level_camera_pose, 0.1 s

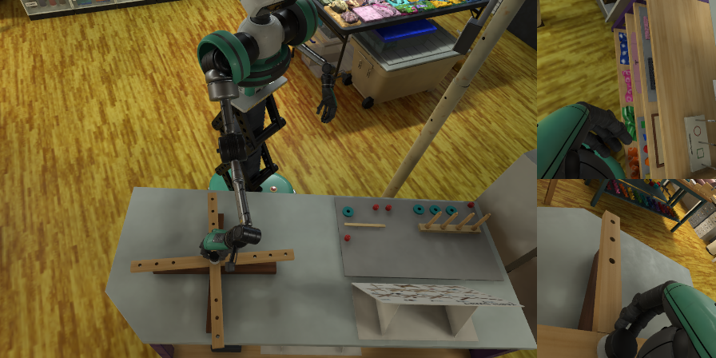R -96 1120 488, -1 100 -1, -96 -1 28, 27, tips 16 26 124, 24 67 125, 6 69 126, -10 43 56, -22 42 51. L 345 1131 1211, -50 41 -76, -71 -70 8, 52, tips 15 -13 124, 21 -80 125, 4 -81 125, -12 -80 121, -27 -83 110. Base. Camera 2077, 6 80 59, 100 -8 0
R476780372499600499404499528027t500500500i500500500m500500500r500500500l500500500 L586783553450541424429430508052t500500500i500500500m500500500r500500500l500500500 B500500500

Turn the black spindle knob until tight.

R476780372499600500403499526012t501518495i498489497m500489496 Lt500501500m500499500l500501500
